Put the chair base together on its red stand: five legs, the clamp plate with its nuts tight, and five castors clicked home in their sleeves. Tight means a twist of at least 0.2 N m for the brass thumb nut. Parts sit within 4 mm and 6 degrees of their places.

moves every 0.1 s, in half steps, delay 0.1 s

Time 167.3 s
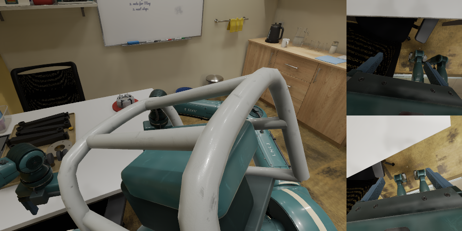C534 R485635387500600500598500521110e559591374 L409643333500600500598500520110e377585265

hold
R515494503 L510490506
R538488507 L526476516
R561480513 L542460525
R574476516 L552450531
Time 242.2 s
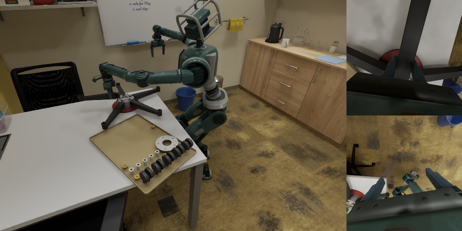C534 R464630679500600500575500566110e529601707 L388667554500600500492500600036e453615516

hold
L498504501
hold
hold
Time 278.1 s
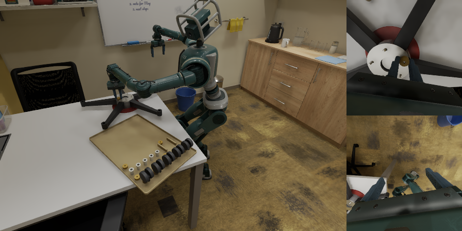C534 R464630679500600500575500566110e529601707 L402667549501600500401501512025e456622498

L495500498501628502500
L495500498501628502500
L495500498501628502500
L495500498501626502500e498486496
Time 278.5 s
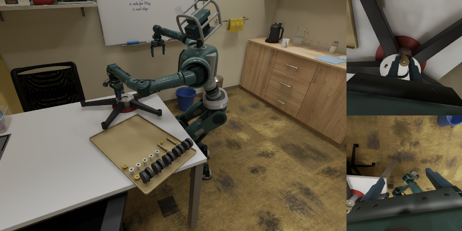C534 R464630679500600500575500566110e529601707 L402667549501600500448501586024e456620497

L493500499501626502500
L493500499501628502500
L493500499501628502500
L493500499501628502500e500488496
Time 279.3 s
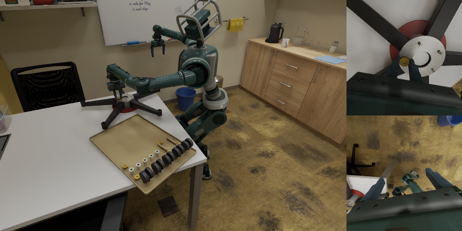C534 R464630679500600500575500566110e529602706 L402667549501600500595499532024e455617496

L494500501501628502500
L494500501501628502500
L494500501501626502500e499488498
L496500500503626501500
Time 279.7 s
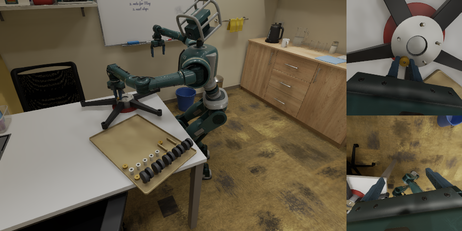C534 R464630679500600500575500566110e529601706 L402667549501600499584499446024e455615496

L496500500503628501500
L496500500501628502500
L496500500501628502500
L496500500501610502510e501494497
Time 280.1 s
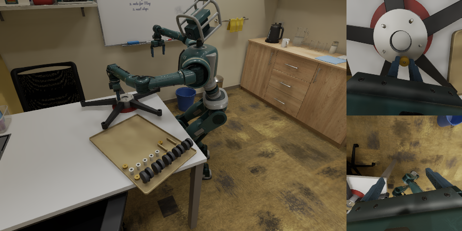C534 R464630679500600500575500566110e529601707 L402667549501600500510500400024e455615496

L496500500501528502508
L497498499501436502500
L500500500500386500500
L500500500500378500500e500498500
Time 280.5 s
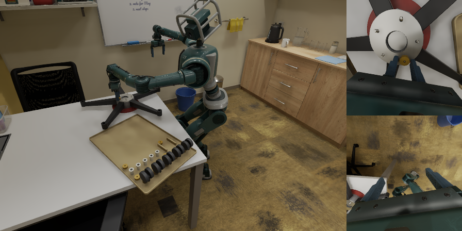C534 R464630679500600500575500566110e529601707 L401667549500600500531500405032e455615496

L500500500500376500500
L500498500500374500500
L500500500500374500500
L500502500500376500500
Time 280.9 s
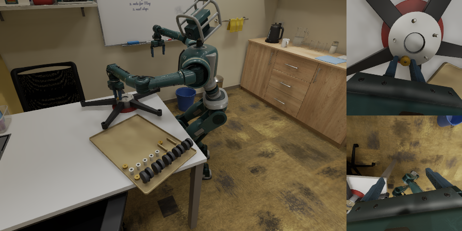C534 R464630679500600500575500566110e529601706 L401667549500600500594500465032e455616496

L500502500500376500500e502504499
L500500500500376500500
L500498500500374500500
L500500500500376500500
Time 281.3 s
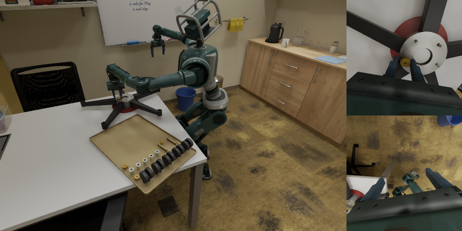C534 R464630679500600500575500566110e529601706 L401667549500600500586500551032e455617496

L500500500500376500500e499504503
L500502500500376500500
L500500500500374500500
L500500500500374500500
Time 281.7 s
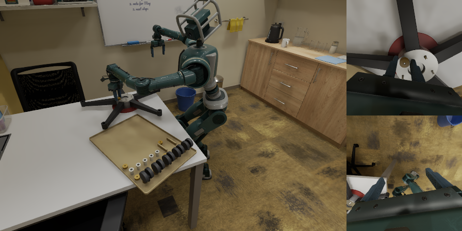C534 R464630679500600500575500566110e529601706 L401667549500600500513500599032e455619497

L500500500500376500500e502504499
L500500500501376502500
L500500500500376500500
L500500500500376500500
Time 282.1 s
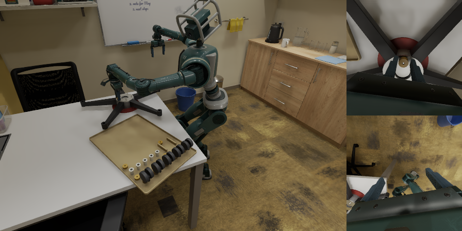C534 R464630679500600500575500566110e529601706 L401667549500600500423500564032e456620497

L501502502500376500500e501508502
L501500502500376500500
L500500500500376500500
L500500500500384500500
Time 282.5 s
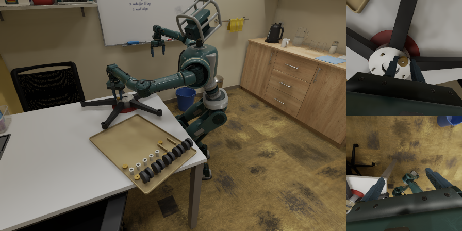C534 R464630679500600500575500566110e529602706 L401667549500600500400500492032e456622498

L502502499500424500500
L500500500
hold
hold
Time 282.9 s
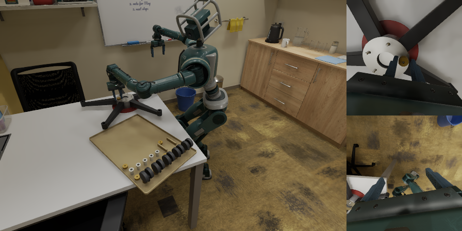C534 R464630679500600500575500566110e529602706 L401667549500600500409500459032e456623498

L500500500500550500474e500488496
L500500500500598500500
L500498500500622500500
L495498496499624503500
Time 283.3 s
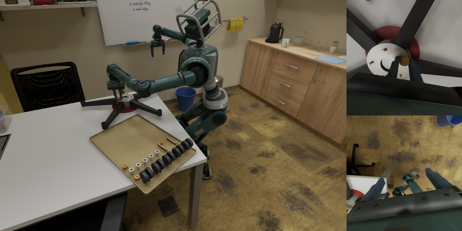C534 R464630679500600500575500566110e530601707 L402667549501600500401501514025e456622498

L495498496501626502500
L493498495501624502500e497482495
L493498495501624502500
L491498496499624503500
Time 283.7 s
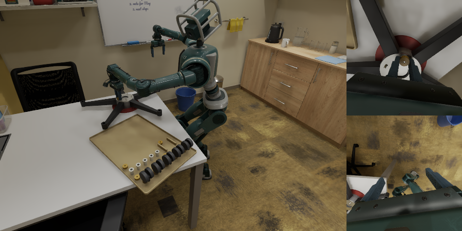C534 R464630679500600500575500566110e529601706 L402667549501600501449500586024e456620497

L492498497499626503500
L492498497499626503500
L492498497501626502500e497486499
L491498500501626502500
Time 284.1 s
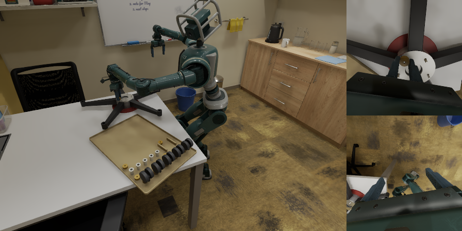C534 R464630679500600500575500566110e529601706 L402667549501600500546500589024e455618497

L491498500502624504500
L491498500502624504500
L494498501501626502500e499490498
L494498501501626502500
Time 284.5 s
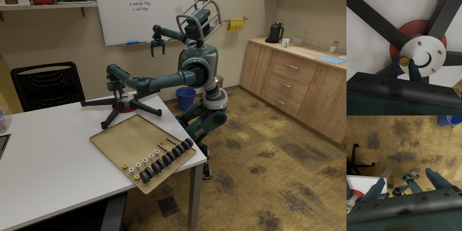C534 R464630679500600500575500566110e529601706 L402667549501600499598500520024e455617496

L494498501503626501500
L495498503503626501500
L495498503503626501500e501490497
L496498502501626502500
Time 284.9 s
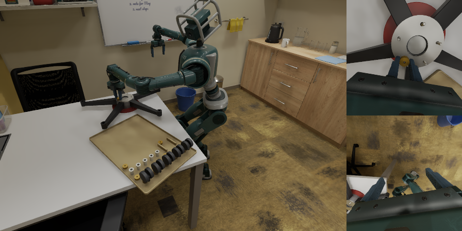C534 R464630679500600500575500566110e529601706 L402667549501600500584499445024e455616496

L496498502501626502500
L496498502501628502500
L498498501500628500500e500492500
L498498501500620500500
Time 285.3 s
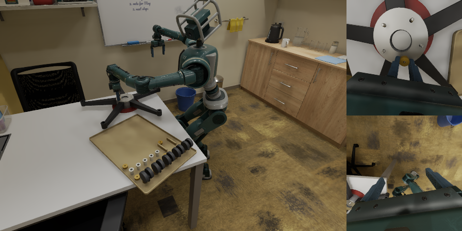C534 R464630679500600500575500566110e529601707 L401667549500600500499500400025e455615496

L500498500500578500500
L500498500500532500500
hold
hold
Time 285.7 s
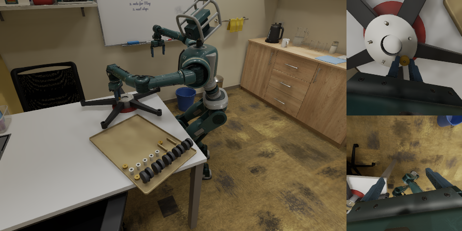C534 R464630679500600500575500566110e529601707 L401667549500600500476500403024e455614496

L501498497500500500512
hold
hold
hold
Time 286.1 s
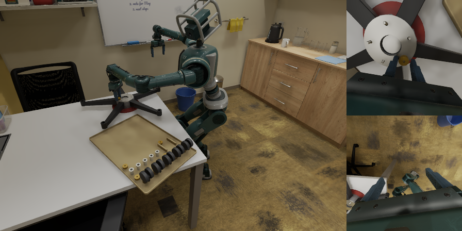C534 R464630679500600500575500566110e529601706 L401667549500600500476500403036e455614496

L500498500
L500488500
L502474499
L510460488500494500500
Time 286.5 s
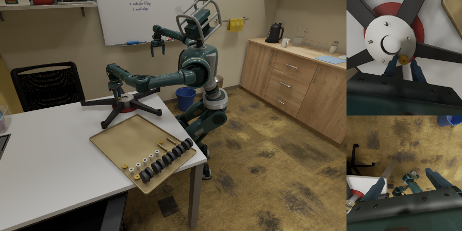C534 R464630679500600500575500566110e529601706 L401664549500600500476500403036e455613496

L522452473500482500500
L540464443500466500500e526486428
L559484418500450500500e540492403
L572502400499440498500
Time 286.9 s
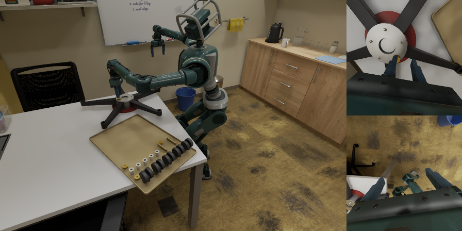C534 R464630679500600500575500566110e529601707 L409657538499600500498500400036e460610482

L579510391501436497500
L581512388501434497500
L581514388501432497497
L580514389499432498500
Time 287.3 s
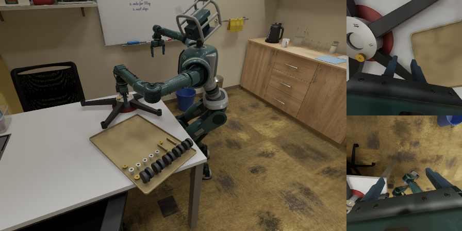C534 R464630679500600500575500566110e529602706 L425659515500600500544501410034e477612460

L580514389499434498500
L580512389499434498500
L581512388501434497500
L580514389502434499500
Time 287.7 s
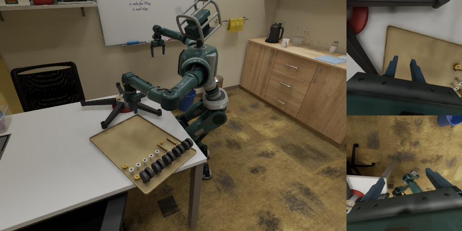C534 R464630679500600500575500566110e529602706 L441661491500600500580500441033e500611444

L579512391500434500500
L581512391499434498500
L580512389501434497500
L580512389502434499500
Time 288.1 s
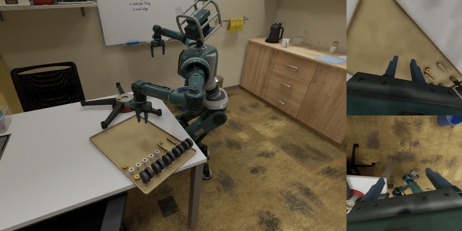C534 R464630679500600500575500566110e529602707 L458664468500600500599500484033e527606438

L578512390500434500500e612480507
L578512390499434498500e604484514
L578512390499434498500e586486518
L579516391499434498500e576484521
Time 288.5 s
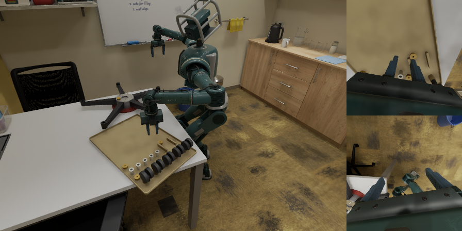C534 R464630679500600500575500566110e529601706 L474666445500600500595500532033e549602441

L574522396500438500500e565492520
L560536417500450500500e541496515
L541546440500464500500
L522542468499480498500
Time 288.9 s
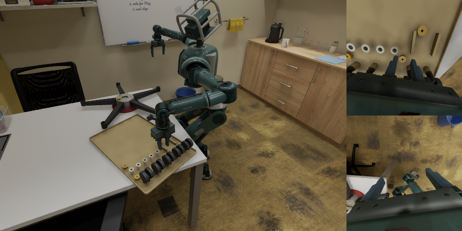C534 R464630679500600500575500566110e530601707 L487673427500600501577500564033e559601444

L510530488
L502516499
hold
hold
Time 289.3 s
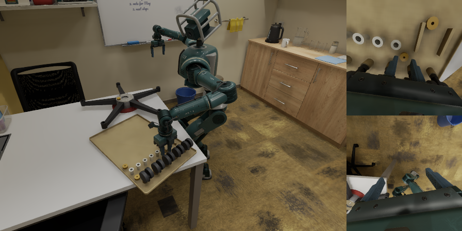C534 R464630679500600500575500566110e530601707 L488677426500600500575500567033e558601444

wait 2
L496520502
L494536501
L496530500
hold
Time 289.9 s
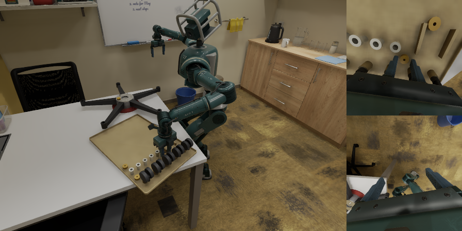C534 R464630679500600500575500566110e529601707 L487682426500600500575499566033e556601443

hold
L500500500500500500487
hold
hold
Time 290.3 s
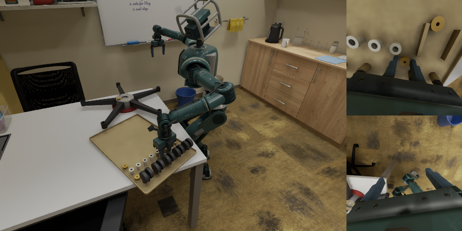C534 R464630679500600500575500566110e529601707 L487682426500600500575500567025e556601443

hold
hold
L500500500500500500495
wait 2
L500488500
L499474503
L497454511500494500500
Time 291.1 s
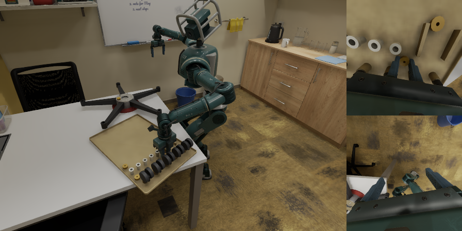C534 R464630679500600500575500566110e529601707 L487681426500600500575500567025e557601443

L488442524500486500500
L473440552500470500500e500500500
L458450580502456499500e483506493
L447466602502444499500e464506487
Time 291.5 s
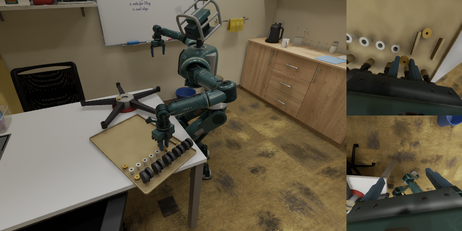C534 R464630679500600500575500566110e529601707 L483669434500600500563500577025e556601443

L442480614501438497500e445508481
L440486619501434497500e426514480
L440486619500434500500e418518482
L442488618500434500500
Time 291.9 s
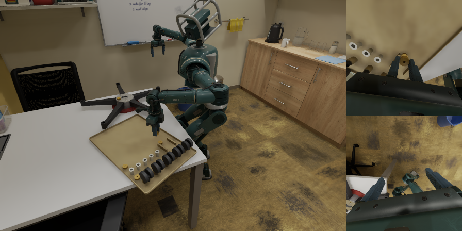C534 R464630679500600500575500566110e529601706 L470665460500600499518501598025e542603439

L441488616502434499500
L439486617502432499500
L439486617500432500500
L440486619500434500500
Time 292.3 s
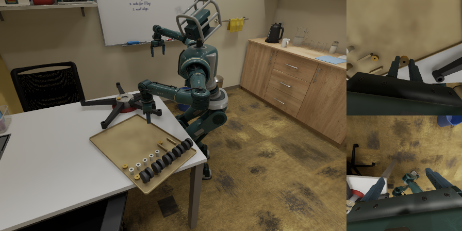C534 R464630679500600500575500566110e529602706 L459662482500600500477500597025e517609439

L439488617500434500500e365522539
L439488617500432500500e370514549
L439486617500432500500e375512563
L442486618500434500500e381510575
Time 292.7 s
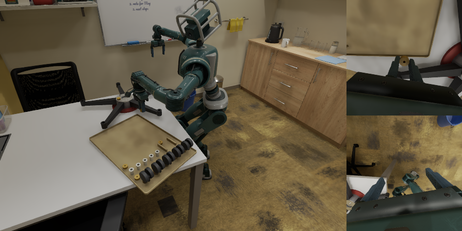C534 R464630679500600500575500566110e529601706 L447660507500600500435500576025e490612449

L442486618500434500500e390502584
L441488616501434502500
L439486617501434502500
L439488617501434502500
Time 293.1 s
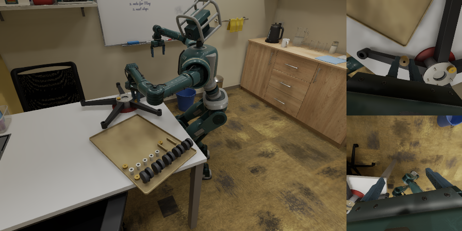C534 R464630679500600500575500566110e529602706 L435657531501600500407501537025e468613469

L442492614499436503500
L450504596499446503500
L462516574501458502500
L476524542501474502500
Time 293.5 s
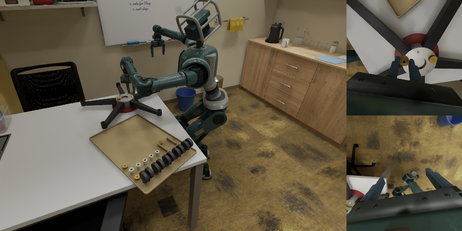C534 R464630679500600500575500566110e529602706 L424657554500600499400500496025e457613489

L489524517501488502500
hold
L500506500
hold
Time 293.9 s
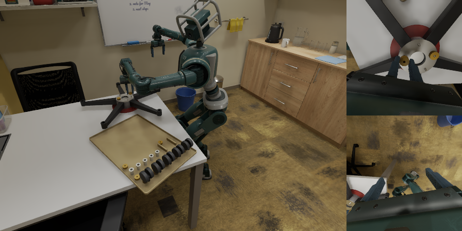C534 R464630679500600500575500566110e529602706 L422660558500600500401500488025e457614491

hold
hold
L502508499
L503514501
L503518501
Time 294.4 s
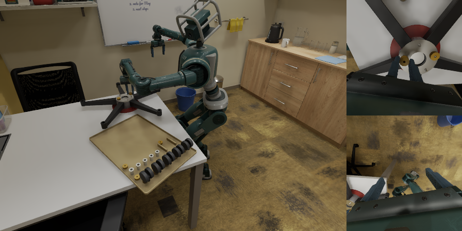C534 R464630679500600500575500566110e529602706 L422662558500600500401500488025e457615491

L501514502
L500510500
hold
hold
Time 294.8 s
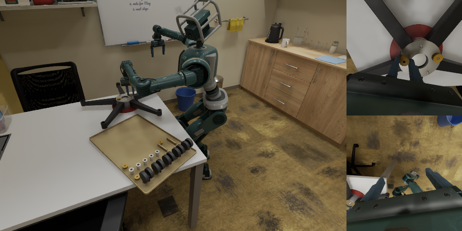C534 R464630679500600500575500566110e529602706 L422664558500600500401500488025e457616491

hold
L500506500500550500500e500496500
L500512500500600500500
L500512500500622500500
L500508500500622500500e501496497
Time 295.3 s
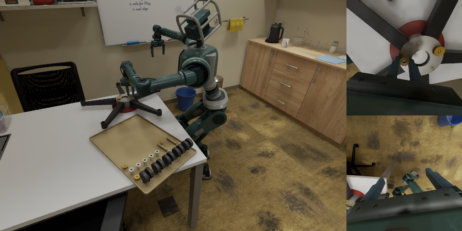C534 R464630679500600500575500566110e529601707 L423666558500600500406500533025e457616490

L498506501499624498500e498488501
L497506499499624498500
L497506499500624500500
L498506501500624500500
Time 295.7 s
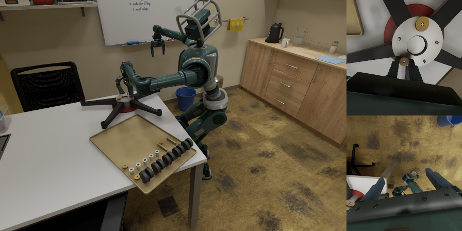C534 R464630679500600500575500566110e529602706 L423666558500600500466500594025e457615490

L498506501500626500500e500496500
L498506501500626500500
L498506501502624499500
L498506501502624499500e501496497
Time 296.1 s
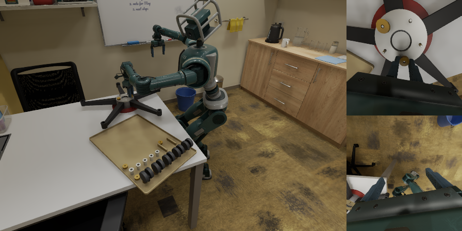C534 R464630679500600500575500566110e529601706 L423666557500600500552500585025e457614490

L498506501500624500500
L498506501500624500500
L498506501500626500500
L498506501500626500500e501494497
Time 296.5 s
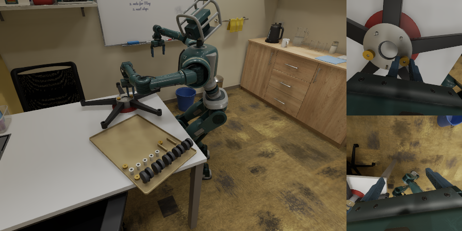C534 R464630679500600500575500566110e529601707 L423666557500600500599500512025e457613490

L498506501500624500500
L498506501500624500500
L498506501500624500500
L498506501500624500500e500498500
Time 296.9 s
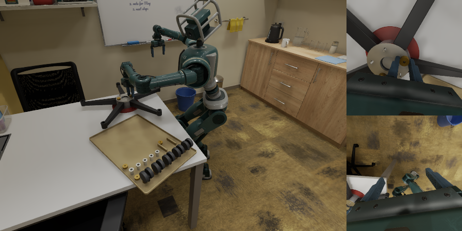C534 R464630679500600500575500566110e529601707 L423666557500600500572500430025e457612490

L498506501500624500500
L498506501500626500500
L498504501500626500500e500498500
L498506501500610500510
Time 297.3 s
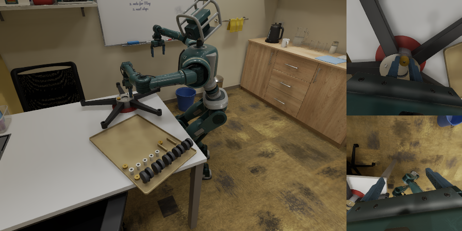C534 R464630679500600500575500566110e529601707 L422666558500600500490500400025e457612490

L498506501500526500508
L500504500500434500500e500502500
L500498500500384500500
L500498500500376500500e500500500
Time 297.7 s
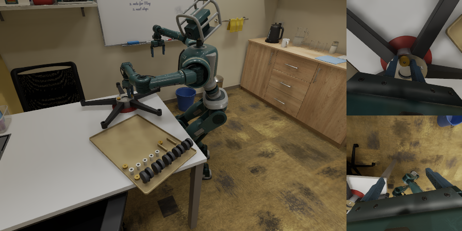C534 R464630679500600500575500566110e530601707 L422667558500600500490500400033e457612490

L500502500500376500500
L500500500500376500500
L502500499500374500500e500502500
L500500500500374500500
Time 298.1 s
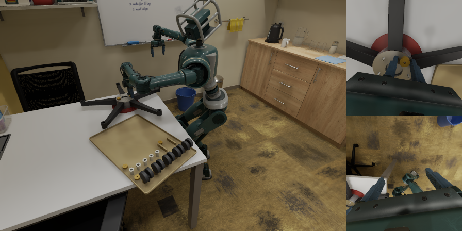C534 R464630679500600500575500566110e529601707 L422667558500600500571500430033e457613490

L500500500500376500500
L500500500500376500500e500502500
L500500500498376501500
L500500500498376501500
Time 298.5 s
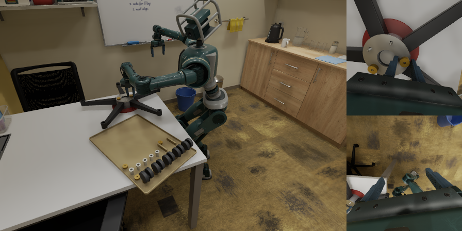C534 R464630679500600500575500566110e529601707 L422667558500600500599500512033e457613490

L500500500500374500500e500502500
L500500500500376500500
L500500500500376500500
L500502500500376500500
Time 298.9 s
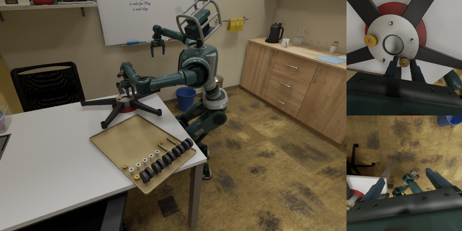C534 R464630679500600500575500566110e529601706 L422667558500600500553500585033e457614490

L500502500500374500500e500502500
L500500500501374502500
L501498502501376502500
L500500500500376500500
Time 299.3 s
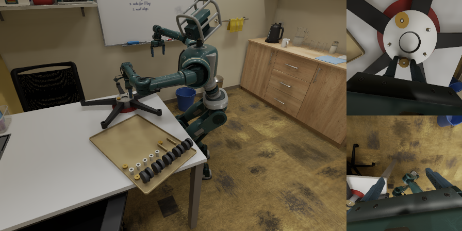C534 R464630679500600500575500566110e529601707 L422667558500600500466500594033e457615490

L500500500500376500500e499502503
L500502500500376500500
L500500500500374500500
L500500500500392500487
